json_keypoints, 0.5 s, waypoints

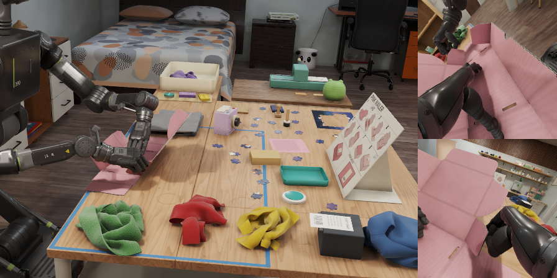R 590 -158 788, 36 43 -83, 90 8 43, 0, tips 21 44 80, 18 47 124, 6 44 75, -10 40 66, -22 39 60. L 500 61 737, 1 -2 -100, 0 100 -2, 96, tips 15 37 106, 21 -130 107, 4 -131 108, -12 -130 104, -31 -125 83. Base. Camera 1050 -1658 1523, -14 92 -37, 98 17 4
{"right": {"points": [546.8, -209.3, 888.1, 580.7, -158.6, 784.2, 598.7, -157.0, 792.8], "thumb": [21.1, 44.0, 80.2], "index": [17.7, 47.3, 124.4], "middle": [5.9, 43.6, 74.7], "ring": [-10.2, 40.1, 65.9], "little": [-22.4, 38.6, 59.8]}, "left": {"points": [499.3, 62.9, 857.4, 500.3, 118.6, 736.4, 500.6, 2.6, 738.6], "thumb": [15.1, 36.7, 106.0], "index": [21.2, -129.6, 106.8], "middle": [3.9, -130.6, 108.1], "ring": [-12.3, -130.4, 104.4], "little": [-30.8, -125.0, 83.4]}, "base": [0.0, 0.0, 0.000]}

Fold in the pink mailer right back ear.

{"right": {"points": [519.1, -138.5, 894.5, 553.3, -89.2, 790.2, 570.1, -84.3, 799.9], "thumb": [21.3, 43.9, 80.1], "index": [16.7, 47.6, 124.5], "middle": [5.9, 43.6, 74.6], "ring": [-10.2, 40.1, 65.8], "little": [-22.3, 38.7, 59.7]}, "left": {"points": [499.2, 62.3, 849.7, 499.1, 119.8, 729.5, 499.7, 3.8, 730.0], "thumb": [14.3, 32.8, 109.5], "index": [21.2, -129.7, 106.8], "middle": [2.1, -123.9, 112.5], "ring": [-12.2, -130.6, 104.3], "little": [-31.1, -125.4, 82.8]}, "base": [0.0, 0.1, 0.000]}
